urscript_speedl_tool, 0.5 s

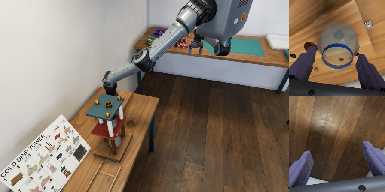R 464 792 1625, 0 100 0, -98 0 -20, 94. L -252 907 1043, -13 97 21, -84 0 -54, 77. Base. Camera 1763, -1 62 78, 100 1 0

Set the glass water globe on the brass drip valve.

speedl(in_tool([0.000, 0.000, 0.000, 0.00, 0.00, 0.00]), a=5) # right
rq_move(0) # right
speedl(in_tool([0.000, 0.001, 0.001, 0.00, 0.00, 0.00]), a=5) # left
rq_move(142) # left
set_base([0.000, 0.000, 0.000])
